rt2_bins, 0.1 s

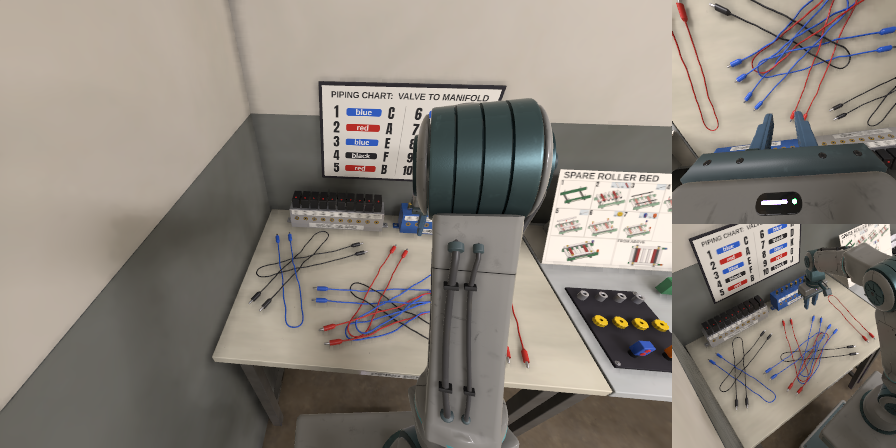R 528 -102 214, 5 -1 -100, 17 99 0, 30. Base. Camera 7 148 706, 75 -2 -66, -2 -100 0

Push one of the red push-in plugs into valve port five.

0 142 132 113 127 123 114 186 128 128 128
